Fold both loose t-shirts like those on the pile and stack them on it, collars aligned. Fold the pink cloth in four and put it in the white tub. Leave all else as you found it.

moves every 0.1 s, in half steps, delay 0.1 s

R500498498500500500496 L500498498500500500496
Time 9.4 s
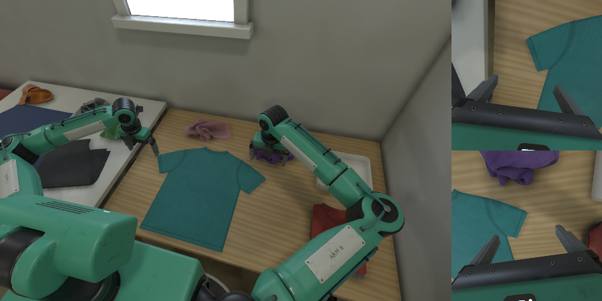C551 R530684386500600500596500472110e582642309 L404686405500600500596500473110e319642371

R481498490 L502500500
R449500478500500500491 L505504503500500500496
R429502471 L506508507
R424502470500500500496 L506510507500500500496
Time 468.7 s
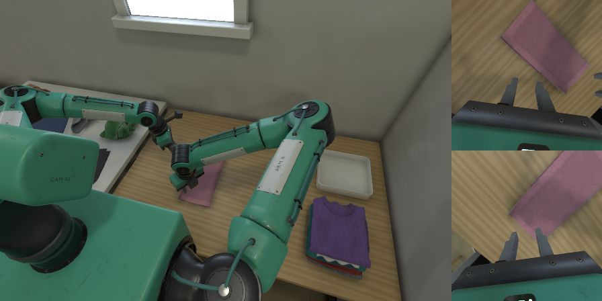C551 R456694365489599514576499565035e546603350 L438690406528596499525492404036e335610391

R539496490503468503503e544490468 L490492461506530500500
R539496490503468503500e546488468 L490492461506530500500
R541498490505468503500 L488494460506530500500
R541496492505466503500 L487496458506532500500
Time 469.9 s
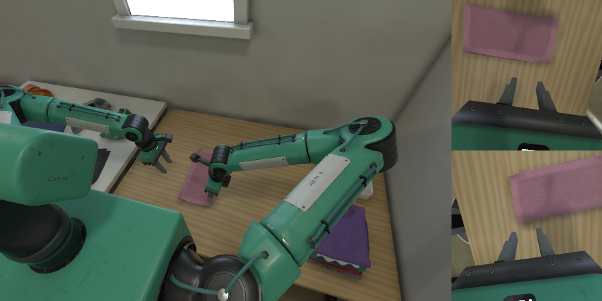C551 R477693361476596510528497596038e569598330 L432688386526596496472504404039e329608388

hold
hold
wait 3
L498500500
hold
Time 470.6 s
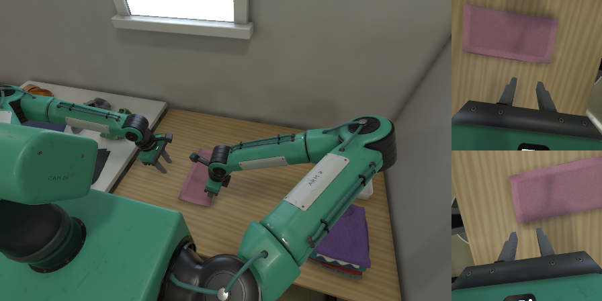C551 R477693361476597510528497596038e569598330 L432688386526596496472503404039e329608388

hold
hold
R493508498500500498500 L512512481500500502500
R487518497 L522528466
R485522498500500498500 L525534461500500502500
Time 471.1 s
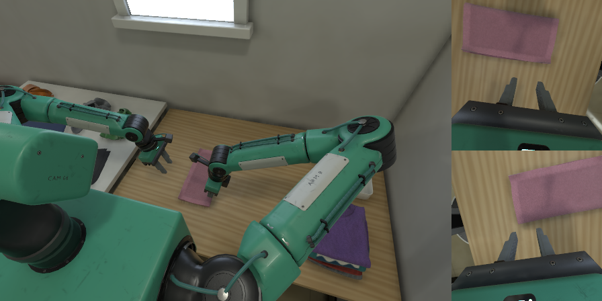C551 R476693361476597510528497596038e568598331 L432689385526597496472503404039e330608389

R487522497500500498500 L524532463500498502500
R487522497499500496500e481510521 L522530464501500504500
R489522497e480510519 L520530466e537516515
R489520497 L517528471502500501500
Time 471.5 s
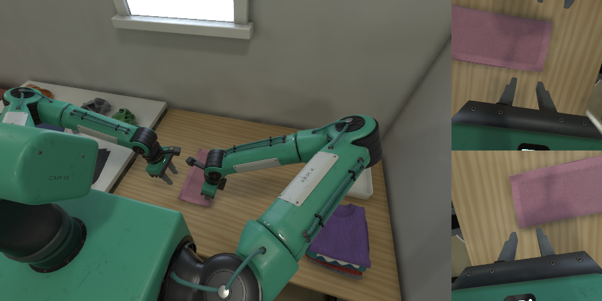C551 R473699361478597509528497596038e564601336 L438697377524597496472503404039e338613393

R489520499501502498500 L516526473502498501500
R491522498 L514526476
R491522498500500498500 L512526483500500502500
R491522498499500496500 L511526485501500504500
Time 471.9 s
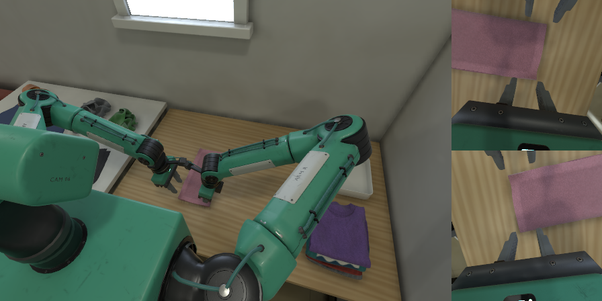C551 R471704361480597510528496596038e561605339 L441703372522597497472504404039e345617395

R493522498 L507526488
R495522497 L506524492
R495522497 L505524495
R495522497 L505524495
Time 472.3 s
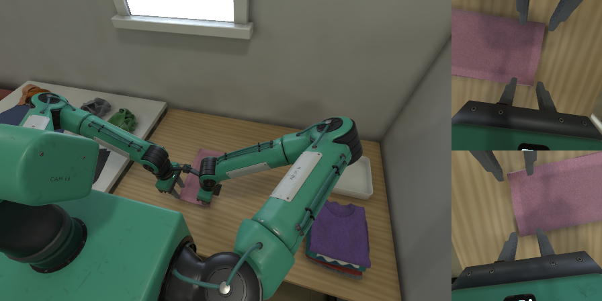C551 R469709361482598509528496596038e558609341 L443709369521598498472504404039e349621396

R498522499 L503522495
R498522499 L503522495
R498520499 L501520498
R498512499
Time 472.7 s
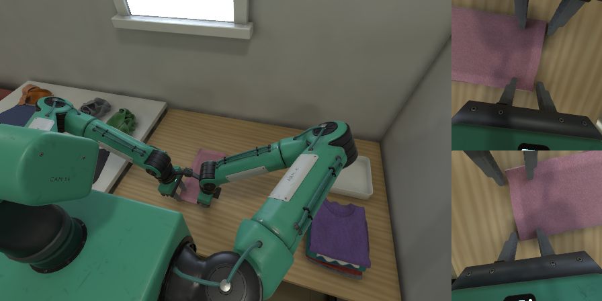C551 R469714361482598509528496596038e557613342 L444714369521598498472503404039e351625396

R500504498 L500502498
hold
hold
R500500498 L500500498
R500502498 L500502498
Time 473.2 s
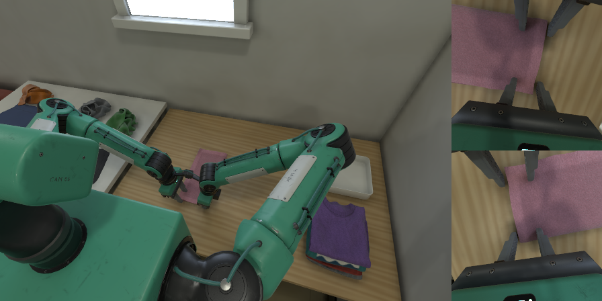C551 R469716361482598509528496596038e557614343 L444716369521598498472504404039e351626395

R498504499 L501504498
R498504499 L501504498
R500504498 L501504498
R500504500
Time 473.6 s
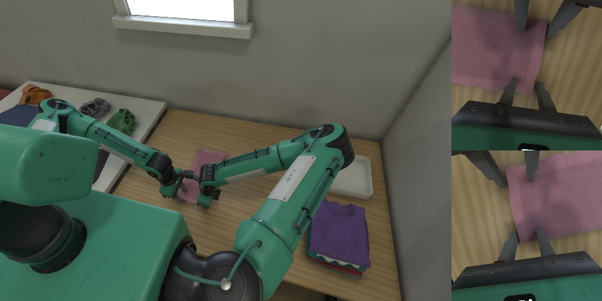C551 R468716361482598509528496596038e557615343 L444716369521598498472504404039e352627395

hold
L500504498
R500504500500500500495 L500504500500500500495
R500504502 L500502502
R500504502498500500495 L500504502498500500494
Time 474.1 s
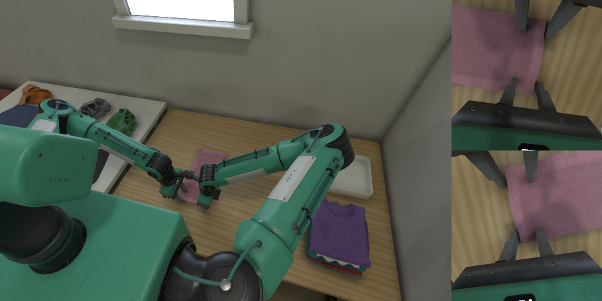C551 R468717362482598510528496596033e557615343 L444717369521598498472504404034e352627395

R501504504 L503504503
R501504504498500500496 L501502504500500500495
R501504506 L501504506
R501502504500498500495 L501504506500500500496
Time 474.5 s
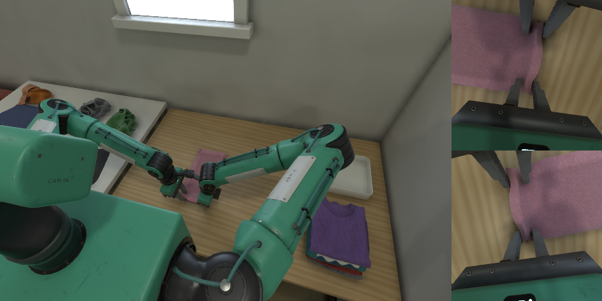C551 R469717362482598509529496596024e557615343 L445717370521598498472504404023e352627396

R501504506 L501504506
R501504504500500500494 L501504506498500500495
R503504505 L501504506
R503504505500500500493 L501504506500500500493
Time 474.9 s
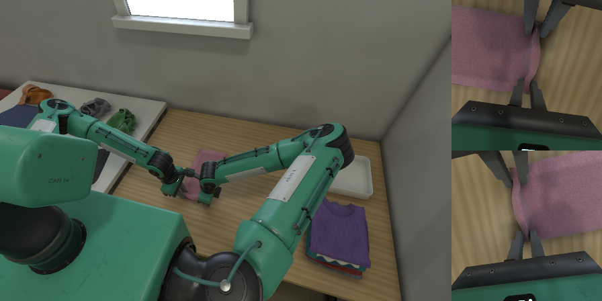C551 R469716364482598509528496596015e556614343 L445717371521598498472504404015e352627396

R504504509500500500493 L502504508500500500493
R502504508500500500495 L502504508500500500495
R501504504500500500495 L501504506500500502495
L499504502
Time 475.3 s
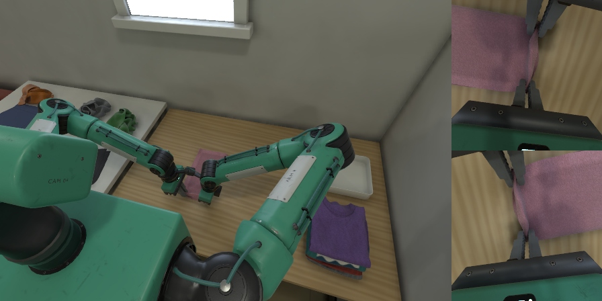C551 R469716365482598509528496596008e557614343 L446716372521598498472504404007e352626396

hold
hold
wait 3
R503492503498500500500 L501492504498500500500
R504480507496500501500 L500480508496500501500
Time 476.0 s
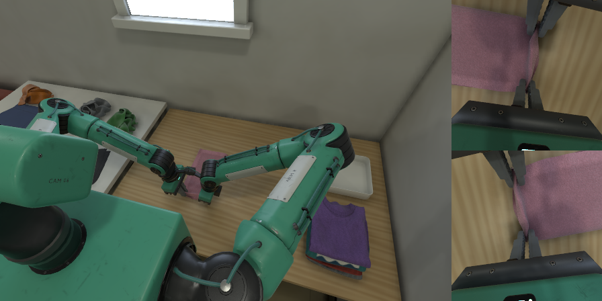C551 R469716365481598509528496596008e557614343 L446716372521598498472503404007e352626396

R502472510494500501500 L503474512496500501490
R502470510494500501500 L503470512496500501500
R503468514494500501500 L503468514494500501500
R504468516492500502500 L504468516492500502500
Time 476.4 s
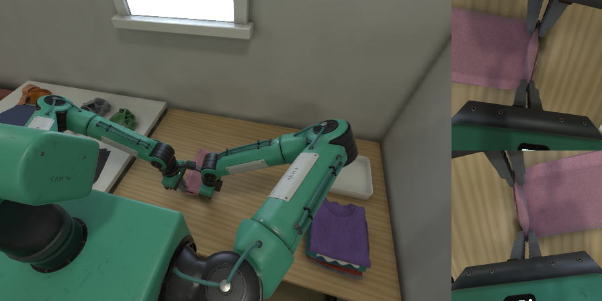C551 R470712368481598506528500596008e558610342 L446712375520598494472500404005e352623396

R505468519492500502500 L505468519492500502500
R505470521492500502500 L505468521492500502500
R506472525490502502500 L506470523492500502500
R507472527490502502500 L509470527492500502500
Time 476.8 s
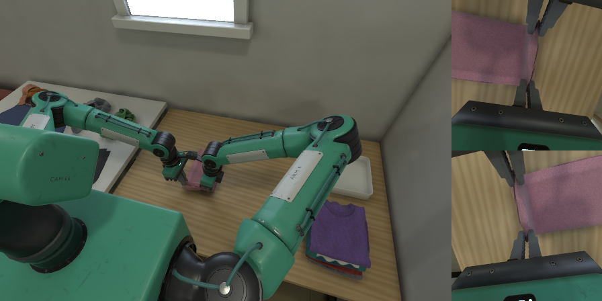C551 R471705372479598500528505596008e558607342 L447705379518598489472494404005e351619396

R508472531492500502500e500492500 L508474531493500504500
R508474533493500504500e495494503 L508476533491500504500
R509476535491500504500 L509478535490500502500
R509480537490500502500 L509480537490500502500
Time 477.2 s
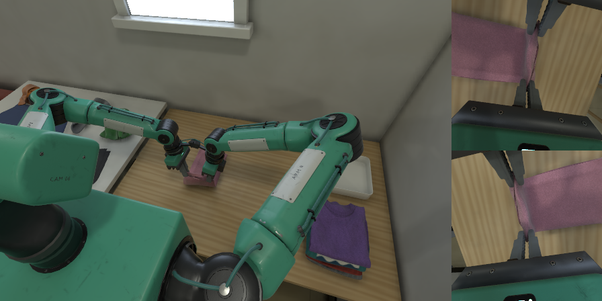C551 R473699379477597494528512595007e558605341 L449699386516597483473487405005e352617397

R510484539490500502500 L512482538490500502500e522496505
R511486543490500502500 L512486540490500502500
R511490543490500502500 L511490543490500502500
R508494541490500502500 L511494543490500502500
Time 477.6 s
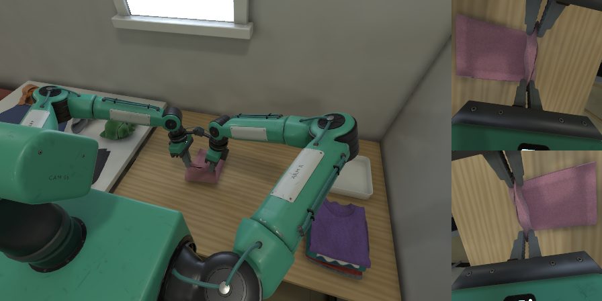C551 R476696388475596487528520594007e557606343 L451696395514596475473480406005e356616397

R509498543490500502500 L511498543490500502500
R511502543490500502500e478522518 L510502541490500502500
R510506539490500502500e472518519 L510506539492500502500
R510508539490500502500 L512508538492500502500
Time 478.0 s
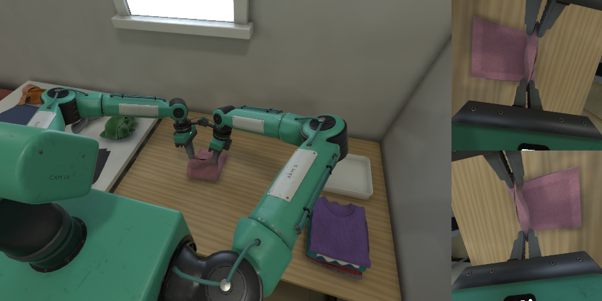C551 R478696397473594480527528592007e553610346 L454696404513594468473472408005e361618398

R509512537490500502500 L509512537491500504500e540514502
R509516535492502502500 L508516533491500504500e546514503
R508518531492500502500 L510518531492500502500
R507520529493500504500 L507520527492500502500
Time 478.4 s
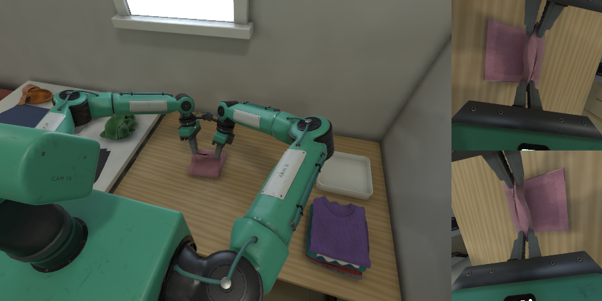C551 R480699406471592473527535590007e547615350 L456699413510592462474466410005e368621399

R506524525492500502500 L506522525492500502500
R506524523492500502500 L506522523492500502500
R505522519492500502500 L507522519492500502500
R504524517494500501500 L506524517494498501500
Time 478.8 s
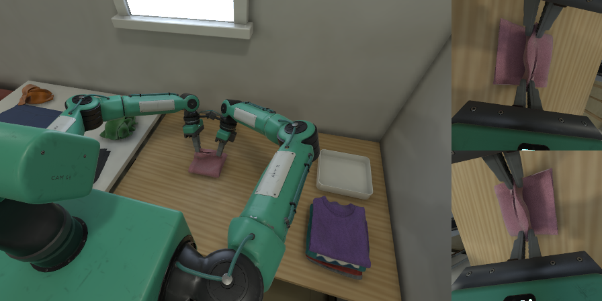C551 R482704412469589467526541588007e540621353 L457704419509589456474460412005e375626398

R503524514494500501500 L503524514495500503500
R502524510494500501500 L503524512494500501500
R502524510496500501500 L502526508494500501500
R502524508496500501500 L501522506496500501500
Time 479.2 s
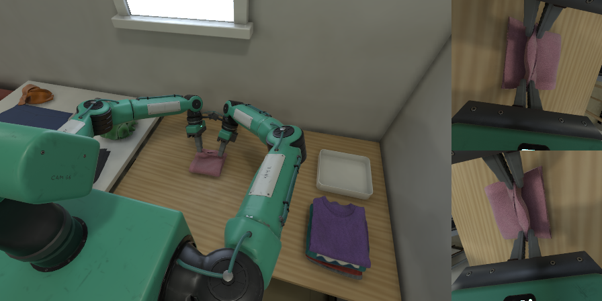C551 R483709416468587463525546585007e534628355 L458709422508587452475455414005e382631397

R500514502 L500514502
R500504498 L500504500
hold
hold
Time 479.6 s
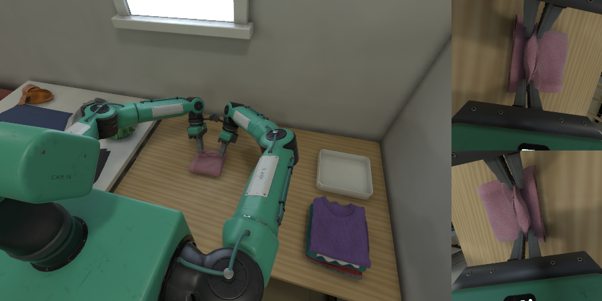C551 R483713417467586461525547585007e530631356 L459713424507586450475453415005e386634396

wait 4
R499498496
hold
hold
R500498498500500500506 L500496498500500500510
R501496498500500500512 L500494500500500500514
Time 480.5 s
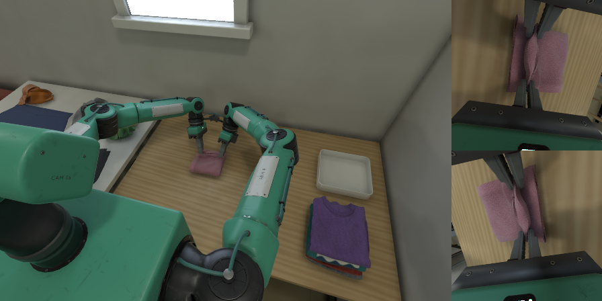C551 R483713417467586461525547585007e530631356 L459713424507587451475454415005e386634396

R502496500 L500494502
R502494501500500500509 L500494502500500500510
R500496502 L501496504
R501496504502500500500 L501496506
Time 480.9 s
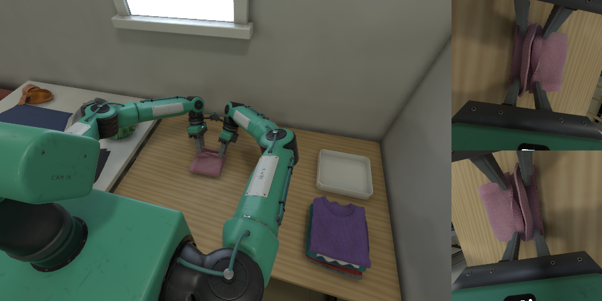C551 R483712417467586461525547585028e530631356 L459712424507587450475453415029e386634396

R502498508508500498500e491494506 L504498509506500499500
R505500513514500497500 L506500515514500497500
R507500521516500496500 L505502521516500496500e509490502
R509502527516502496500 L506504525516500496500
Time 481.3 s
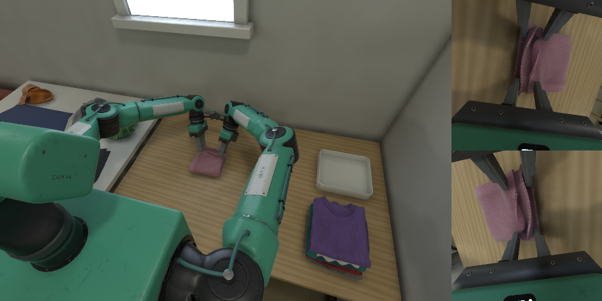C551 R484712419469588465525543587028e530629356 L460712427508589454475458413029e387633396

R509502529517502496500 L507502529516500496500
R509502527517500496500 L507502527516500496500
R507502521516500496500 L505502521516500496500
R505502513516500496500 L503502514516500496500
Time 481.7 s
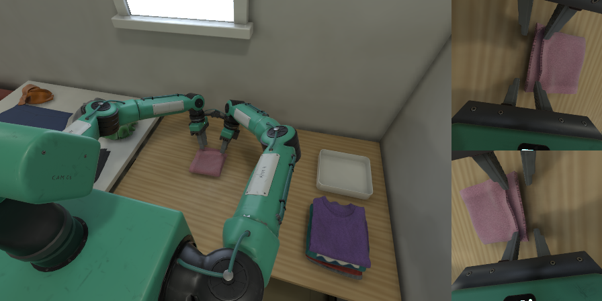C551 R486713426471593476527531591028e531628356 L461713433511593464474468409029e387631396

R501500506 L501500504509500496500
R500498500504500499500
L498498499
hold
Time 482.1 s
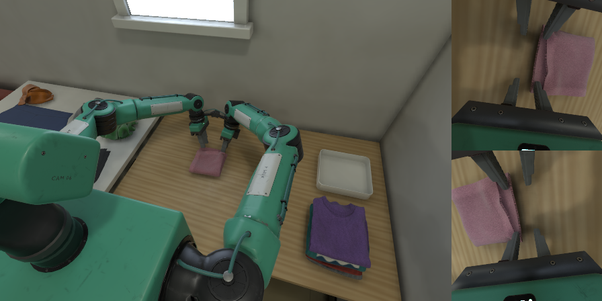C551 R487714428473595483527524593028e533627356 L462714435513595471473475407029e385631397

hold
hold
R499496496
L499496496
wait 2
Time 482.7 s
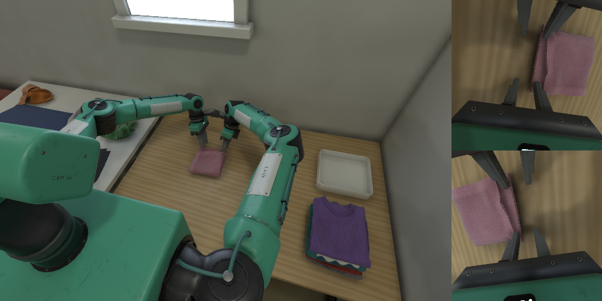C551 R487714428473595483527524593028e533627356 L462714435513595471473475407029e385631397

hold
R499490496501500498503 L497492497506500499500
R499480496503500497504 L493484498510500498503
R499470496505500497500e506476500 L485470498512500497500
R499462496505500497500 L481460499512500497500
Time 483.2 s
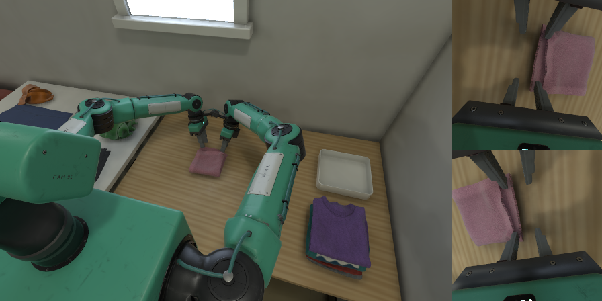C551 R487712428474595484528523593032e534625355 L461712435514596474472479406032e382629397

R499458496503498497500 L479454499512500497500
R499460494503498497504 L479454497512500497500e464466505
R499464494503500495500 L475454498512500497500e462466503
R500472494503500495500 L472456497510498498503e459472500
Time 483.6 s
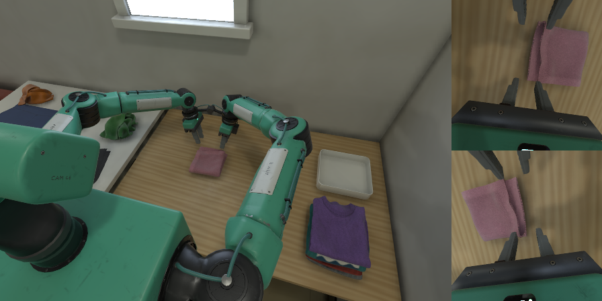C551 R486704427477596487527519594036e537618355 L457703435517597483472488405032e372622399

R499482494 L472462495506494500500e469476500
R497490495501500498503 L469466493503490503500e473474499
R495494495501500496500 L467470490501488504500
R492494494501498496500 L462470487501488504500
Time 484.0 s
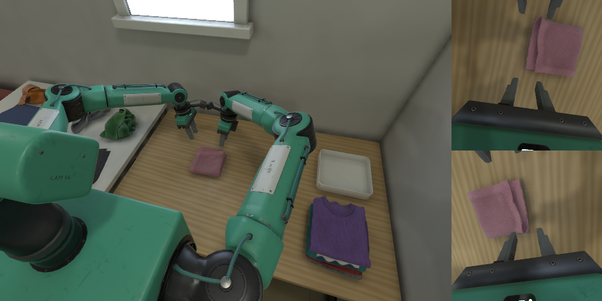C551 R486700427479597489528517594039e538615355 L451695435517598489476493403035e363615399

R490492494501498496500 L458468482501488504500
R490492494501500496500 L455468476501486504503
R488494493501500496500 L450470473501486506500
R486494493499500496504 L448472472501488506503
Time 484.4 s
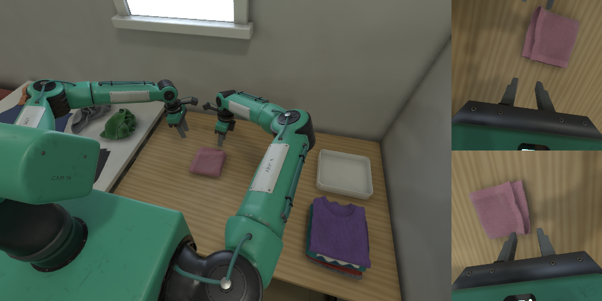C551 R484699426483598489528516595039e537613355 L442689432516598491486494401036e353609397

R486496493499500496500 L445474471501488504500
R484496494501500496500 L442474467501488504500e446476481
R482496492501498496500 L439474464501488506500
R482496492501498496503 L437474462501486506500
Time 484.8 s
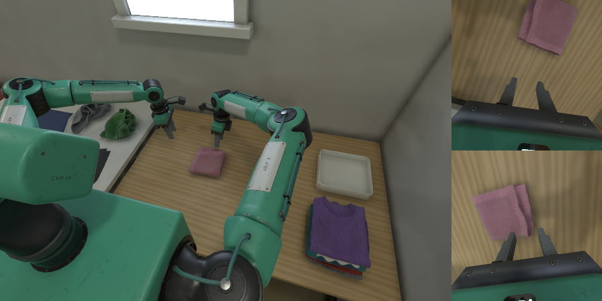C551 R481698425486598489528515595043e535612356 L430683426513599494496495400039e341604393

R483498492501500496500 L432476459501486504500
R484496494 L437478462501488504500
R488496495500500498500 L461486475
R497498497
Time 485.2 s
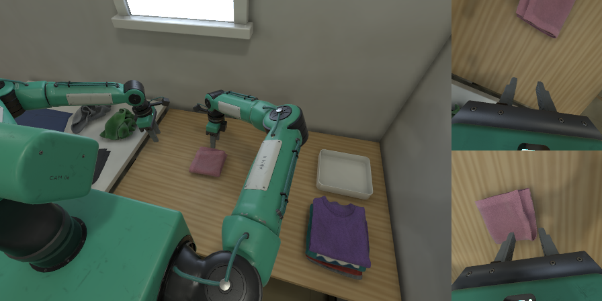C551 R477698424489599489528514595046e532611357 L416678418511599497506496400039e327601387

hold
hold
hold
hold
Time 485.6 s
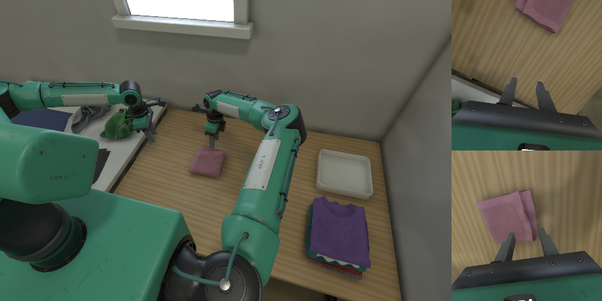C551 R476698424489599489528514595046e532611358 L415678417510599496506496400039e325601386

R494510500500498498500e479504507
R490524501499496496500
R488528503500496494500
R490528502500496494500
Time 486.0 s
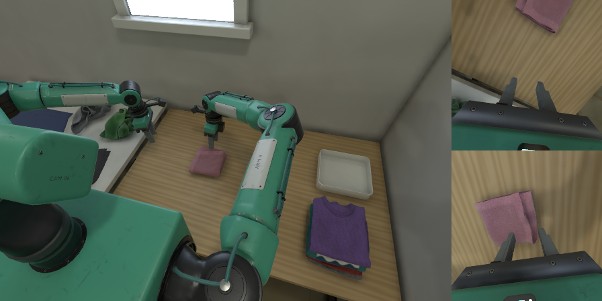C551 R475700424491599488527514595046e529611359 L414678417510599496506496400039e325601386

R492526500499494494500
R495524497499494494500
R498522499
R498522499
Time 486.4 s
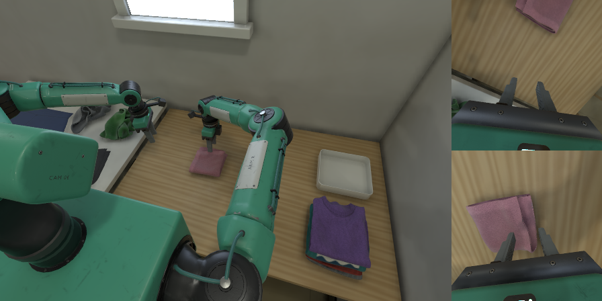C551 R473707425496599487524514596046e523615360 L414678417510599496506496400039e325601386

R500522498
R500518498
R499518496
R501516498
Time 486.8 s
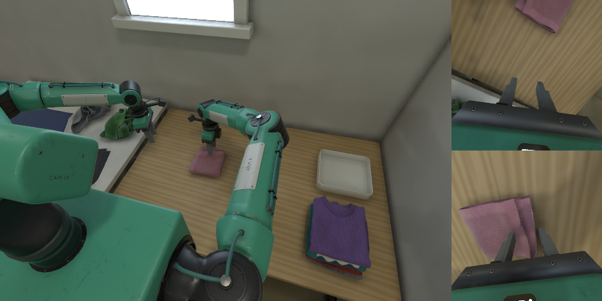C551 R473712425496599487524514596046e521619361 L414678417510599496506496400039e325601386

R501510498
hold
hold
hold
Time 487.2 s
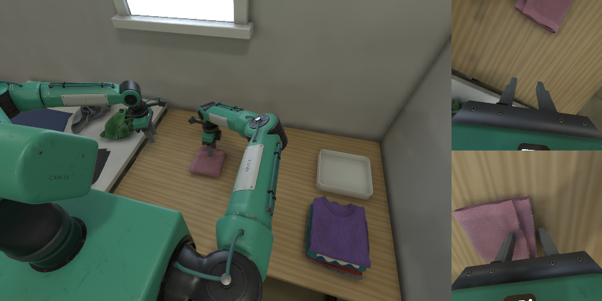C551 R473714425496599487524514596046e521621361 L414678417510599496506496400039e325601386

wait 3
R501498498
hold
hold
R501500498
R501502498
R501504498
R501504498
R501506496
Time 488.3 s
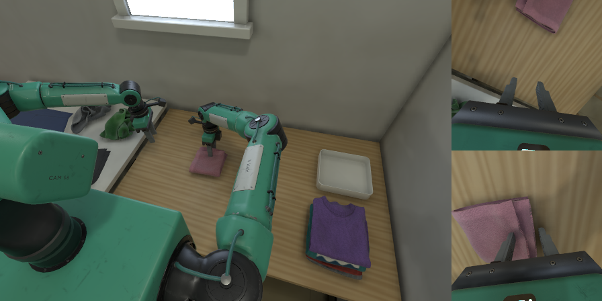C551 R473715425496599487524514596046e521621361 L414678417510599496506496400039e325601386

R501506496
hold
hold
R501504496
hold
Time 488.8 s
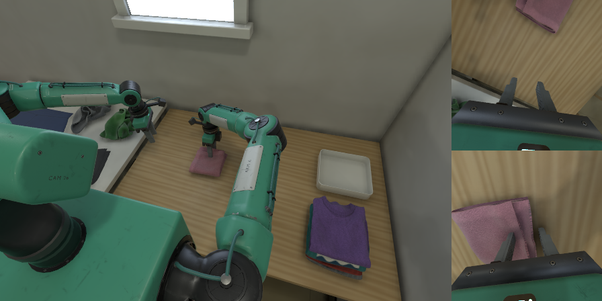C551 R473716425496599487524514596046e521622361 L414678417510599496506496400039e325601386

hold
hold
R501504496498500500495
R500504494496500501500
R500502492494500501491
